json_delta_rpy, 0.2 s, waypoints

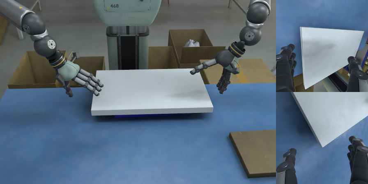R 429 -182 924, -3 47 -88, 36 83 43, 126, tips 0 -75 145, 23 74 147, 0 74 147, -23 74 147. L 392 322 940, 0 -56 -83, 0 -83 56, 126, tips 0 76 145, 23 -74 147, 0 -74 147, -23 -74 147. Camera 1344 -5 1599, -80 3 -60, 4 100 0

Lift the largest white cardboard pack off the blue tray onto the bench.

{"right": {"position": {"x": -46.7, "y": 16.5, "z": -2.8}, "rotation": {"roll": 7.0, "pitch": 2.0, "yaw": -4.4}, "index": {"index_x": 0.0, "index_y": -0.1, "index_z": 0.0}, "middle": {"middle_x": 0.0, "middle_y": -0.1, "middle_z": 0.0}, "ring": {"ring_x": 0.0, "ring_y": -0.1, "ring_z": 0.0}}, "left": {"position": {"x": -51.2, "y": 6.5, "z": -5.9}, "rotation": {"roll": -8.5, "pitch": 0.4, "yaw": 0.0}}}
